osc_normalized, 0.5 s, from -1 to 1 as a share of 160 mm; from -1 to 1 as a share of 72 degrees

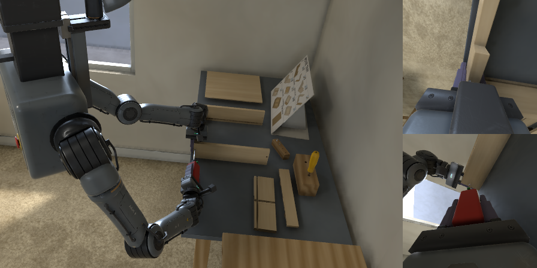R 526 29 55, 52 85 -5, 47 -33 -81, 46. L 629 194 22, 0 0 -100, 84 -54 0, 19. Base. Camera -121 -1002 1192, 43 67 -61, 87 -49 8

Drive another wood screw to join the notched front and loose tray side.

[0.005, 0.008, -0.002, 0.000, 0.000, 0.000, 0.23, 0.000, 0.000, 0.000, 0.000, 0.000, 0.000, 0.99, 0.000, 0.000, 0.000]
